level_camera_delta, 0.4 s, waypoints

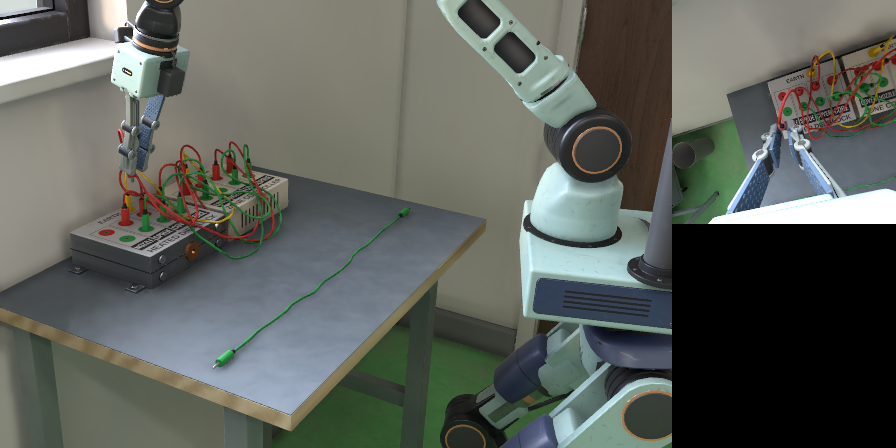R -293 435 1213, -23 97 11, 52 3 86, 12. Base. Camera 640, 1 40 92, 100 -3 0

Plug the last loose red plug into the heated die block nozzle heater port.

R454549530510496511488
